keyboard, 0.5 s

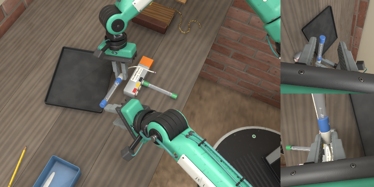R -19 946 575, 12 93 -35, -93 23 30, 17. L -34 827 373, -62 65 44, -46 -75 47, 42. Camera 1072, 4 88 47, 100 -5 0

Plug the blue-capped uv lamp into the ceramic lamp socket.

R> a88 f26 w56 i13 e9 j2 x17
